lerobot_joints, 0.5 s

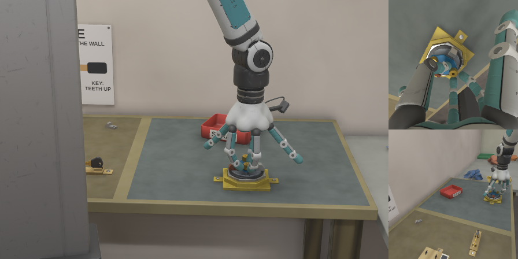R joints 75 49 102 0 30 138, 193 -507 57, 0 0 -100, -83 56 0, 24, tips 0 -20 146, 110 -35 132, 12 16 146, -11 16 146, -110 -36 132. Torso joints 823. Camera -1098 -96 647, 91 -20 -35, -21 -98 1
{"j1.pos": 75.3, "j2.pos": 48.9, "j3.pos": 101.7, "j4.pos": 0.0, "j5.pos": 29.6, "j6.pos": 138.4, "grip.pos": 15, "thumb_x.pos": 0.0, "thumb_y.pos": -20.2, "thumb_z.pos": 146.4, "index_x.pos": 109.9, "index_y.pos": -35.5, "index_z.pos": 132.0, "middle_x.pos": 12.3, "middle_y.pos": 16.4, "middle_z.pos": 146.5, "ring_x.pos": -11.4, "ring_y.pos": 16.3, "ring_z.pos": 146.4, "little_x.pos": -109.8, "little_y.pos": -35.6, "little_z.pos": 132.0, "t1.pos": 823.2}

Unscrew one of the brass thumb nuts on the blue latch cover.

{"j1.pos": 75.3, "j2.pos": 48.9, "j3.pos": 101.9, "j4.pos": 0.2, "j5.pos": 29.3, "j6.pos": 166.8, "grip.pos": 9, "thumb_x.pos": 0.0, "thumb_y.pos": -15.2, "thumb_z.pos": 146.4, "index_x.pos": 113.4, "index_y.pos": -36.6, "index_z.pos": 128.4, "middle_x.pos": 9.3, "middle_y.pos": 12.4, "middle_z.pos": 146.5, "ring_x.pos": -9.4, "ring_y.pos": 12.3, "ring_z.pos": 146.4, "little_x.pos": -113.4, "little_y.pos": -36.6, "little_z.pos": 128.4, "t1.pos": 823.2}
